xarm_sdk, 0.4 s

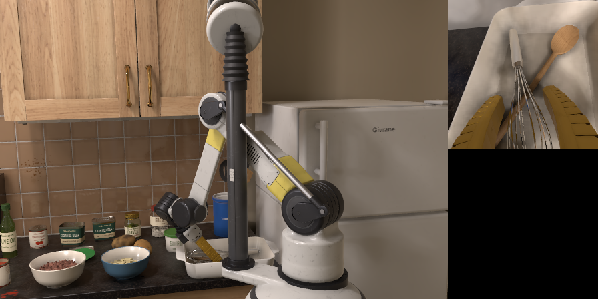R 228 449 27, 55 -30 -78, -53 -85 -5, 64. Camera -989 -427 625, 82 55 -15, 56 -83 -2
arm.set_servo_cartesian([227.7, 449.0, 27.3, -176.6, -38.4, -34.1])
arm.set_gripper_position(488)

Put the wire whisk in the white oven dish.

arm.set_servo_cartesian([240.9, 462.7, 78.7, -176.7, -38.3, -34.1])
arm.set_gripper_position(485)
